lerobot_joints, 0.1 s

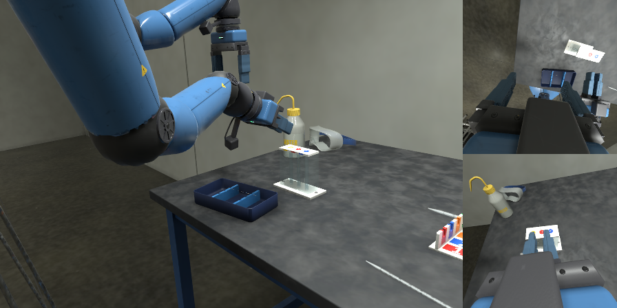R joints -31 19 77 -37 -47 44, 678 30 184, 86 1 -51, 1 -100 0, 16. L joints 0 49 65 0 -114 0, 682 215 294, 0 0 -100, 0 -100 0, 94. Torso joints 816. Camera 25 -535 384, 62 73 -29, 75 -66 -7
{"right_j1.pos": -31.0, "right_j2.pos": 19.2, "right_j3.pos": 77.2, "right_j4.pos": -36.6, "right_j5.pos": -47.3, "right_j6.pos": 43.6, "right_grip.pos": 17, "left_j1.pos": 0.0, "left_j2.pos": 49.0, "left_j3.pos": 65.4, "left_j4.pos": 0.0, "left_j5.pos": -114.5, "left_j6.pos": 0.0, "left_grip.pos": 100, "t1.pos": 815.7}

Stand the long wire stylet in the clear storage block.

{"right_j1.pos": -32.5, "right_j2.pos": 16.1, "right_j3.pos": 85.1, "right_j4.pos": -35.6, "right_j5.pos": -51.8, "right_j6.pos": 41.5, "right_grip.pos": 60, "left_j1.pos": 0.0, "left_j2.pos": 49.1, "left_j3.pos": 65.3, "left_j4.pos": 0.0, "left_j5.pos": -114.4, "left_j6.pos": 0.0, "left_grip.pos": 100, "t1.pos": 815.7}
